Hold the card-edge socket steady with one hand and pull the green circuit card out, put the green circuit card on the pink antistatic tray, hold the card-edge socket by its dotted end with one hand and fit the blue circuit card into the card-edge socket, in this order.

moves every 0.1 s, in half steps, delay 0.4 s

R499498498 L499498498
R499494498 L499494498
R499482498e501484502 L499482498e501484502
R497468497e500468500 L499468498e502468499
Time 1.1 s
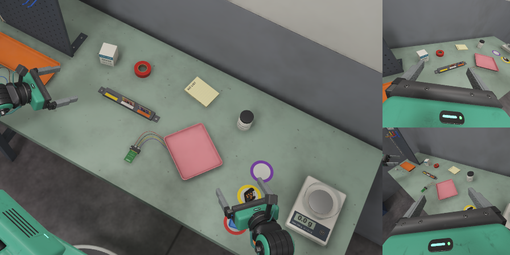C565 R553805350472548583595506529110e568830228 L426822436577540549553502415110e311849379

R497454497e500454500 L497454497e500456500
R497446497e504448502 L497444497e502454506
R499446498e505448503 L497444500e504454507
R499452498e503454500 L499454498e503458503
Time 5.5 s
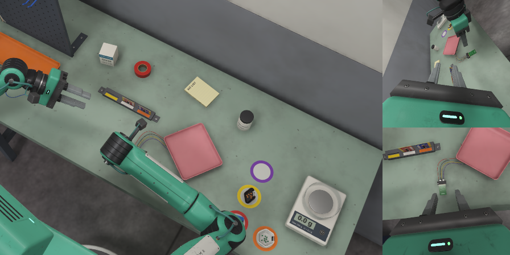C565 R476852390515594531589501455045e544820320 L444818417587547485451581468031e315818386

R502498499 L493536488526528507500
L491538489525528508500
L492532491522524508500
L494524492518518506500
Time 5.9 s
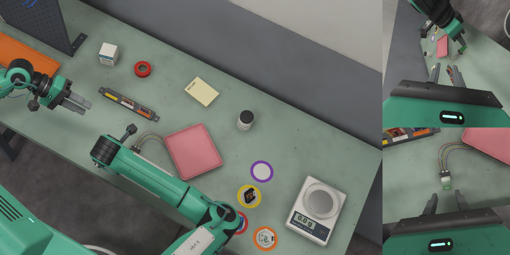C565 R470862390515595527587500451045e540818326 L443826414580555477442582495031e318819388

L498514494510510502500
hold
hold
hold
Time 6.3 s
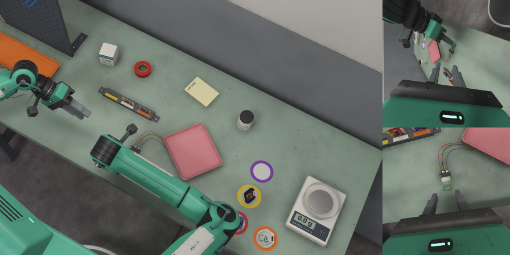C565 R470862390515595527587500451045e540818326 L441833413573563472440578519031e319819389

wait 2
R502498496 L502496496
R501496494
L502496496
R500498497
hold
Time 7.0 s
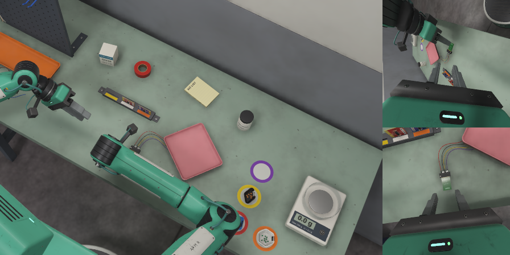C565 R470862390515595527587500451045e540818326 L441835412571564472440577523031e319819389

R502500499
R505512503
R509526508
R513538513
R513544515500500500500
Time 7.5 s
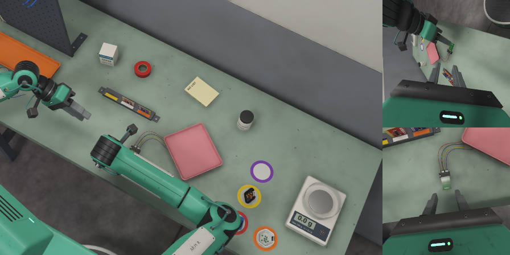C565 R470861389515595527587500451045e540818325 L441834412571564472440577523031e320819389

R510538512
R506528508
R505518503
R504512502
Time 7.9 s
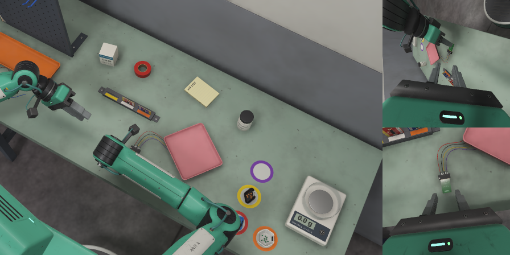C565 R472866391515595527587500451045e540819324 L441834412571564472440577523031e320819389

hold
hold
L500498497
hold
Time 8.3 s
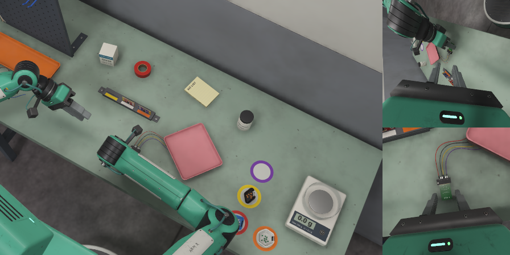C565 R473873394515595527587500451045e540821323 L441834412571564472440577523031e320819389

R500500497500500500460
R500500497500500500460
R502500499500500500460
R502500499
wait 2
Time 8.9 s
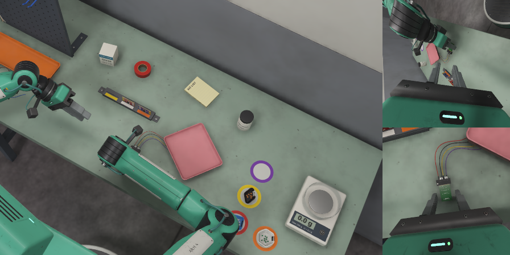C565 R474874394515595527587500451046e540821323 L441834412571564472440577523031e319819389

R500484497
R500470497501500502500
R500458497504498507500
R502460496507496515500
R502468496509494524500
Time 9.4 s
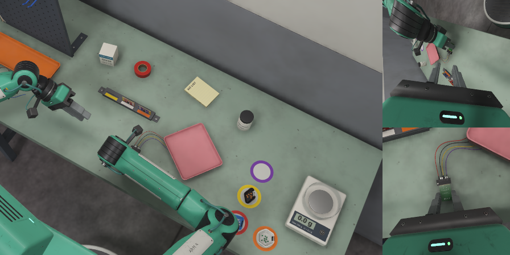C565 R474874394515595526587500451027e540821323 L441834412571564472440577523031e319819389

R501480494513494531500 L505500496
R499484496515492534500 L521510491
R499484496516492536500 L541524484
R501484494515492534500 L565536478
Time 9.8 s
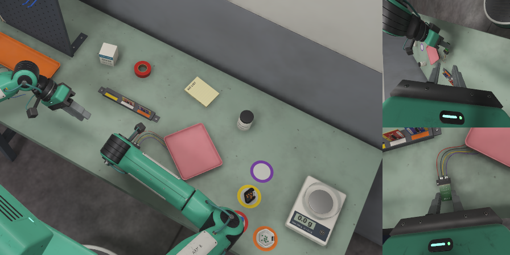C565 R474866394508595530588508453027e543819322 L441834412571564472440577523031e319819389

R499484493515492534500 L579546474
R501482494515492534500 L587548470
R501482494515492534500 L585548471
R501484494511494530500 L572540474503500500500
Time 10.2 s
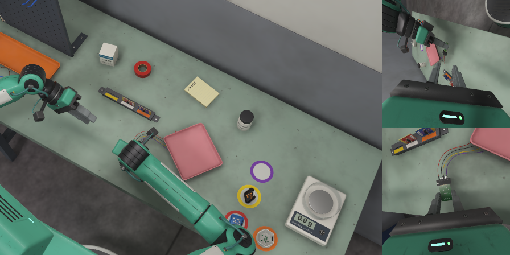C565 R473863393483590539585534459027e550821311 L447838410571564472440577523031e323822389

R499486496511496522500e515498467 L554530481
R500490497506498513500e510496484 L528516490
hold
R499500498 L499498498500500500500
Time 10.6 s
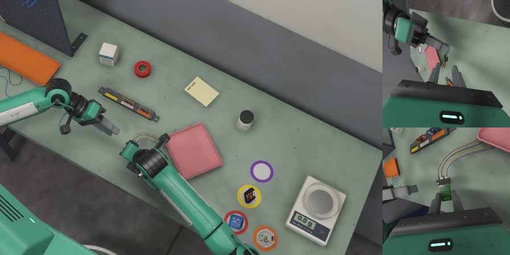C565 R474860393460579546576557468027e555824298 L464849405571564472440577523031e337831390

hold
L499498498
hold
R497498497 L497500500
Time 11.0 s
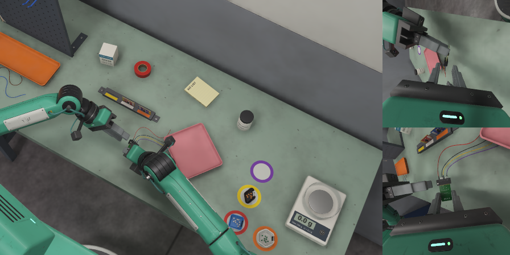C565 R474858392453574548571564471027e558824293 L470852403571564472440576524031e344834390

hold
hold
R499500498 L497498497
hold
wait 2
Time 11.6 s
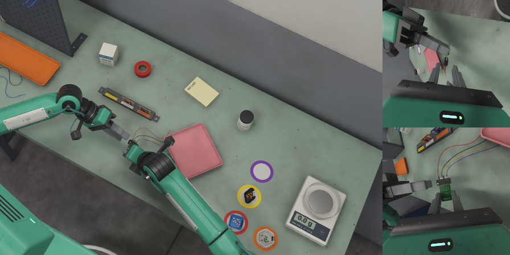C565 R474859392453574548571564471027e557824294 L470852403571564472440576524031e344834390

hold
L502500499
L509508495
L519516492499500498500
L522520489
L522518489
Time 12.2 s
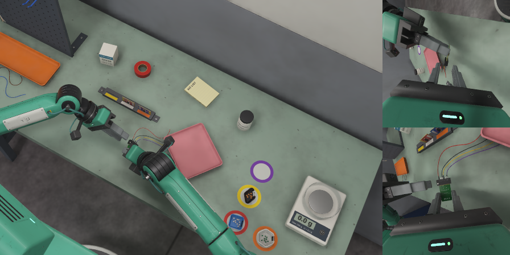C565 R473859392453574548571564471027e557824294 L469852403571564472440576524031e344834390

L518514490
L515510493
L508506494
hold
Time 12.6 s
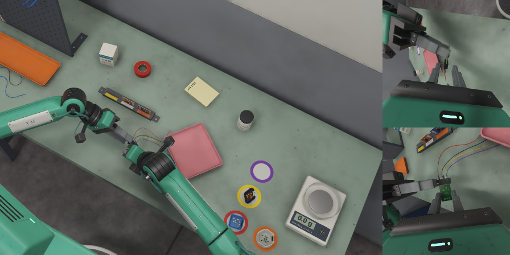C565 R473859392453574548571564471027e557824294 L473855402571564472440577523031e346836389

hold
L499498498
L499498498500502500470
hold
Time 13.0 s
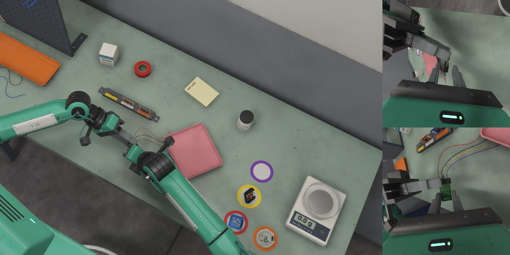C565 R474859392453574548571564471027e557824294 L476858401572564472441577523031e349837389

hold
hold
hold
hold
R495498491
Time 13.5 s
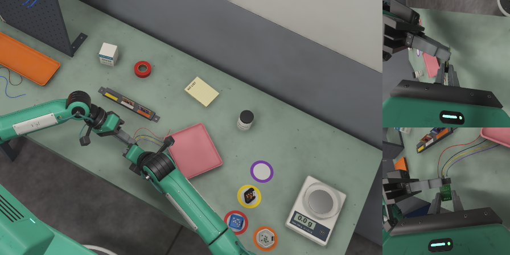C565 R473859392453574548571564471027e557824294 L476858401571564471441577524010e349837389

R493498482
R490498475
R489496470
R495494465
R510488465 L500498500500498500500
R531482462 L500498497493496501500
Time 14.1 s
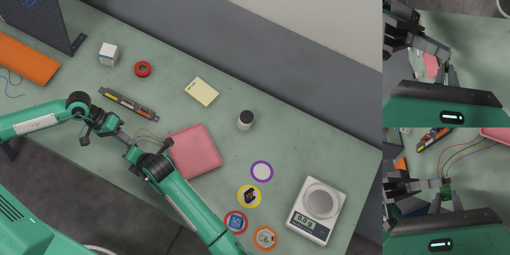C565 R473859391454574549571564471027e557824293 L476858400571564470441577523010e349837389

R548478463499498496500 L499496496483494501500
R570484484496498485500e534454482 L498494494474494503500
R584494508491498474500 L498494494468492503500e511510491
R588504526489498468500 L497494497466490502500
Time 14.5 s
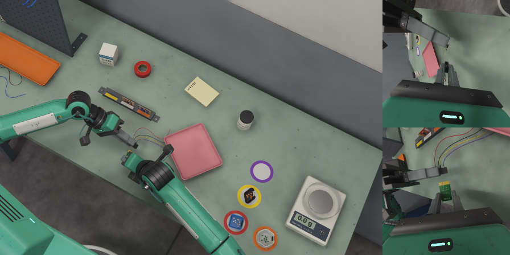C565 R473858385454574548571564471027e559824288 L476858401571564471441577523010e349837389

R585508534488498463500 L496494495464490504500
R585508537489498462500 L496492495464490504500
R586508538489498462500 L496492493464490504500
R587508537488498463500 L496492493466490502500
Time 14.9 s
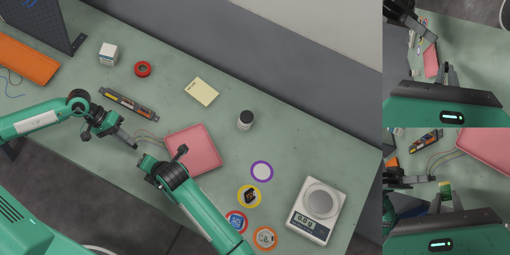C565 R489855383463581545579553470027e566816284 L476857400572559463438579504010e350838388

R586508535488498463500 L496492495466490502500
R583510535489498465500 L497492497466490502500
R575518531492498468500 L499492496464490504500
R552532522494498477500e492492528 L499492496464490504500
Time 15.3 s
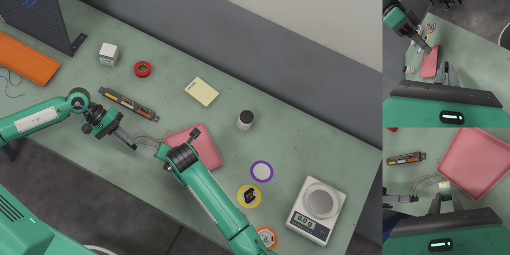C565 R505857390482591538590531468027e567809292 L475856399573551455437575482010e351840386

R525546511e490506516 L497492497466490502500
R508546501499500496500 L496492495466490502500
R500542497 L496492495466490502500
R499522498502500499500 L497490497466490502500
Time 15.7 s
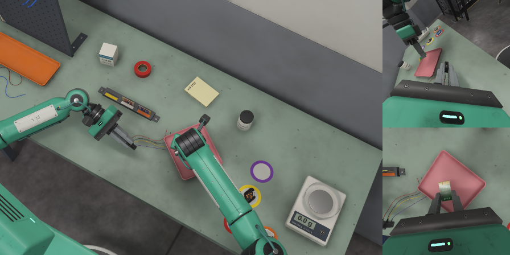C565 R524861398506595530595503469027e567804300 L475854399576539448437564456010e351842384

L499492498464490504500
L499492498463490502500
L499492498464490501500
L497492497466490502500
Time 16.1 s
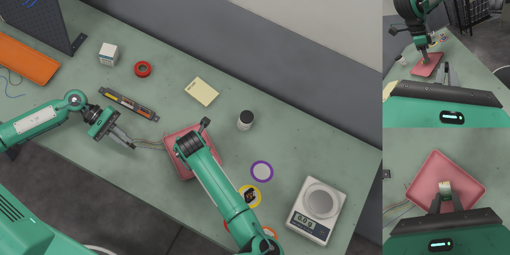C565 R526871399510595528595500469027e565806301 L474853398580527446440549437010e351844381

L497492497464490504500
L497490500464490504500
L497492500467490504500
L497494500471492503500
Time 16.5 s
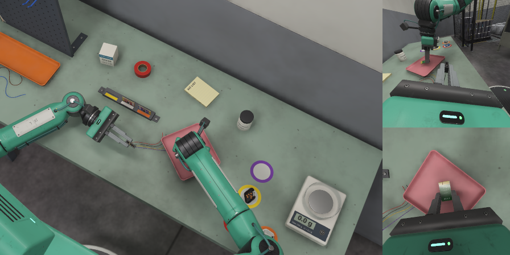C565 R526871399510595529595500469027e565807301 L474852398583514446445529422010e351847377

L499494498477494501500
L499496498487496500500
hold
hold
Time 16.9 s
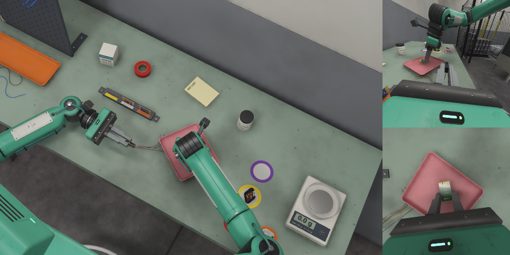C565 R526871399510595529595500469027e565807301 L474850398587504450450507414010e350849374

R499500498
R499502498
R499504498
R499504498
R499504498
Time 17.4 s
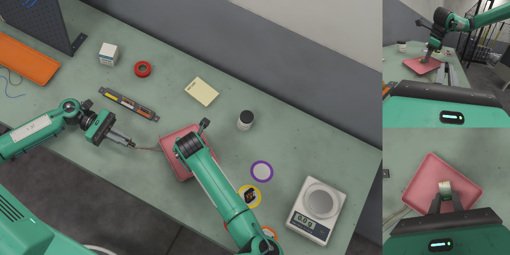C565 R526871399510595529595500469027e565807301 L474850398588500452452500412010e349850372

R499504498
R499504498
hold
R502502499
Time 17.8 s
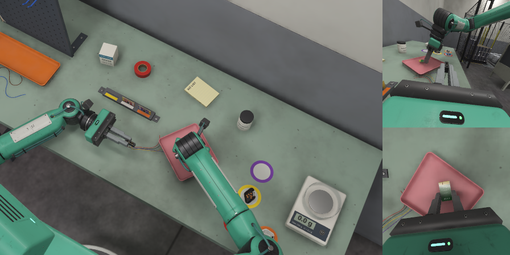C565 R526872399510595529595500469027e564807301 L474850398588500452452500412010e349850372

R502504499
R499498498
hold
hold
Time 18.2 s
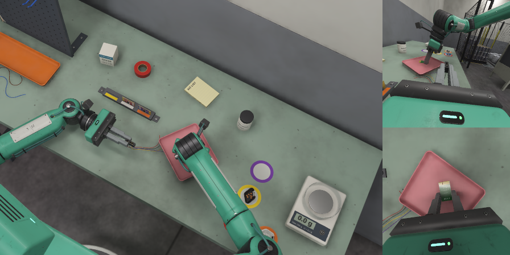C565 R526873399510595529595500469027e564808301 L474850398588500452452500412010e349850372

hold
hold
hold
R500498497500500500513
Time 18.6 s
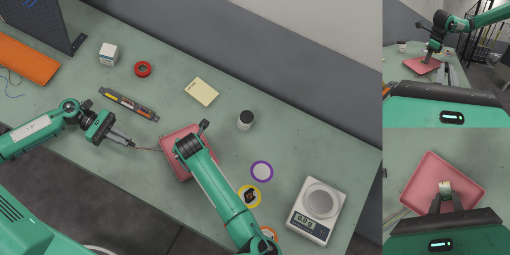C565 R526873399510595529595500469027e564808301 L474850398588500452452500412010e349850372

R500496497
hold
hold
hold
hold
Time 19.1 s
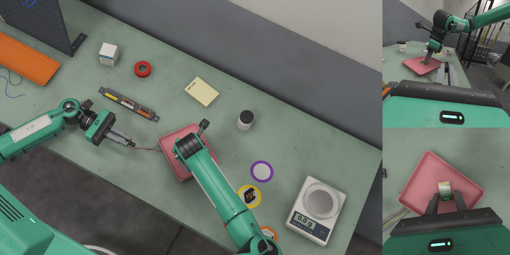C565 R526873399510595529595500469040e564808301 L474850398588500452452500412010e349850372

hold
R496478493
R494456487
R484440490500492497500
R473442499499484496500
R464458516499474496500
R459480532499466493500
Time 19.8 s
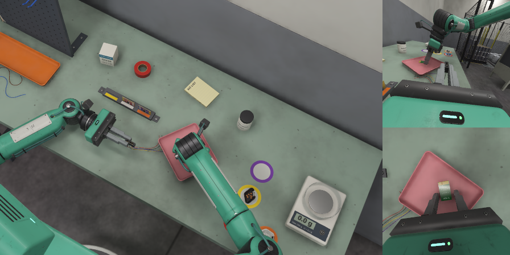C565 R526871398510595529595500469040e565807301 L474850398588500452452500412010e349850372

R454490538498462491500
R454492538498462491500
R457492538500462490500
R458492537501462492500
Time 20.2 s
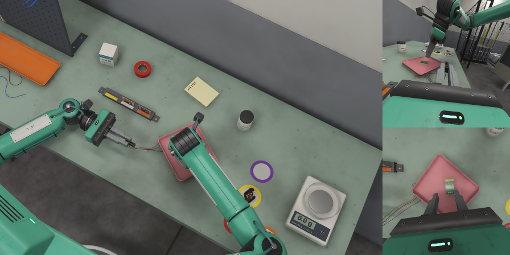C565 R522861398509595530597498477040e566803303 L474850398588500452452500412010e349850372

R457492536499462493500
R457492536499462493500
R457492536500462490500
R458494534500462490500
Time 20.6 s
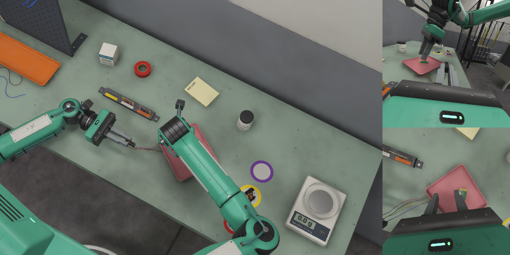C565 R512859407506595531599491507040e561801313 L474850398588500452452500412010e349850372

R460492536499462493500
R460492536499462493500
R457492536501462492500
R457492536500462490500
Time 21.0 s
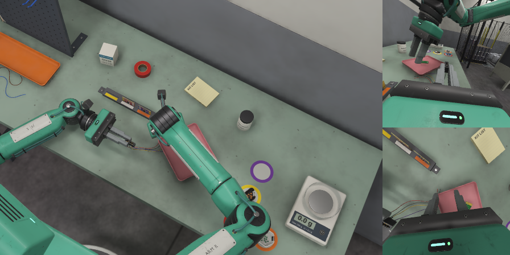C565 R503858415503595531593485535040e555799322 L474850398588500452452500412010e349850372

R457492536498462491500
R458490537499462493500
R457492536499462493500
R458496534501464492500
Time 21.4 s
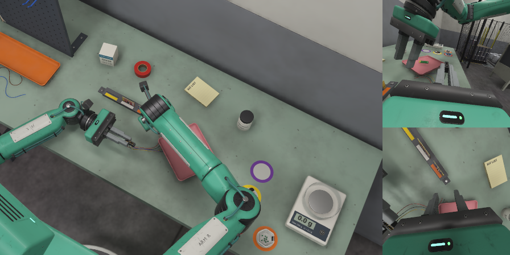C565 R496857422500595531580481556040e549797331 L474850398588500452452500412010e349850372

R471514524501476494500
R486528511500488497500
R496524501
hold
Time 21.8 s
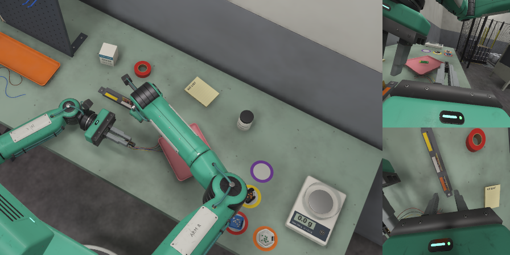C565 R486856432497595530557477579040e541794339 L474850398588500452452500412010e349850372

hold
hold
hold
hold
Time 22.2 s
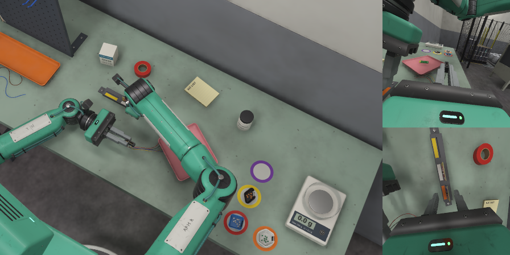C565 R481860435496596529547476585040e535795343 L474850399588500452452500412010e349850372

R503498497
hold
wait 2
R496510501500498500484
R494524505
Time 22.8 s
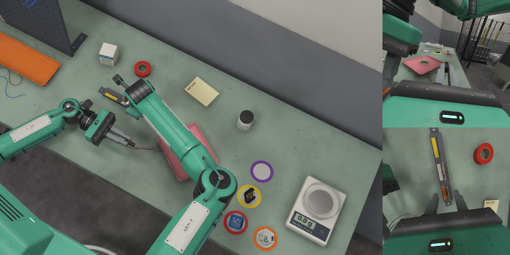C565 R481860435496596529547476585040e536795343 L474850398588500452452500412010e349850372

R492532506
R495530507
R498524507
R499520506
R500512500
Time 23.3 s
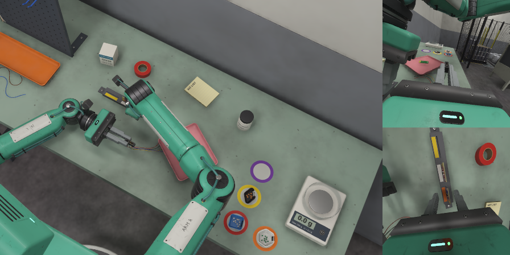C565 R481864436496596529546476585040e534796343 L474850398588500452452500412010e349850372

hold
hold
hold
R500498497500500500476
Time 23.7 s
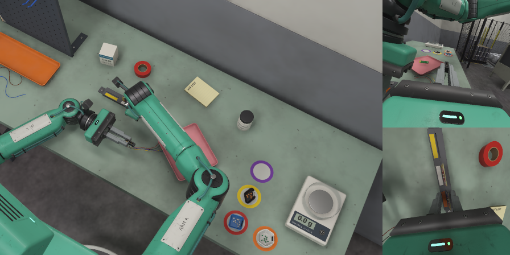C565 R480869438496596529546476585024e531799344 L474850398588500452452500412010e349850372

hold
hold
hold
hold
hold
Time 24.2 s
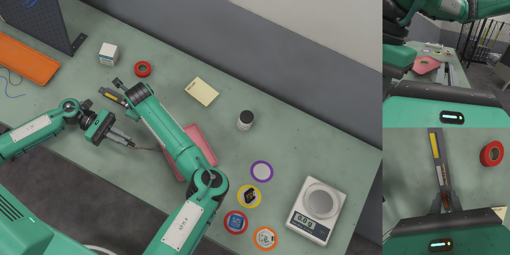C565 R480869438496596529546476585024e531799344 L474850398588500452452500412010e349850372

R496480493
R495462488501500502500
R493450479504498507500
R496450473506498516500
R497458468509496526500
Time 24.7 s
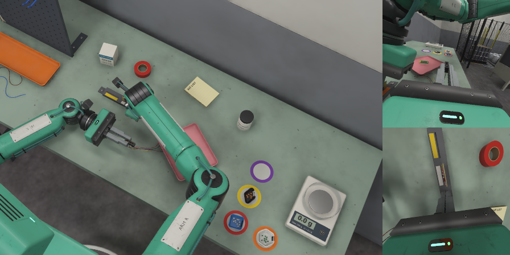C565 R480869438496596529546476585001e531799344 L474850399588500452452500412010e349850372

R498468466511496532500
R498474463514496535500
R496474464514494535500
R498474466514494535500
